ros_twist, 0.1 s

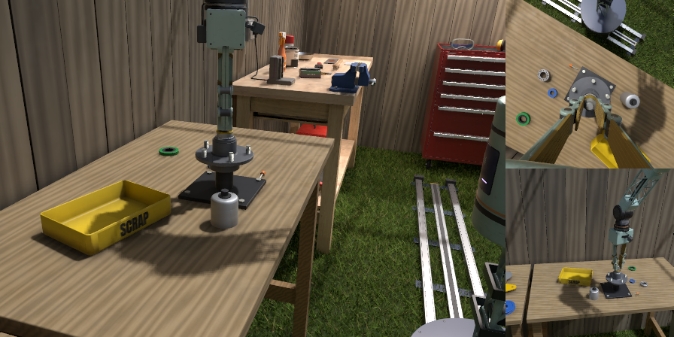R 769 258 186, 0 0 -100, -35 93 0, 29. Base. Camera 423 1234 460, 25 -90 -36, -96 -28 3

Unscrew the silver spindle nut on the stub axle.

twist: {linear: {x: 0.000, y: 0.000, z: 0.000}, angular: {x: 0.00, y: 0.00, z: 1.49}}
gripper: {position: 0.001}
cmd_vel: {linear: {x: 0.000, y: 0.000}, angular: {z: 0.00}}
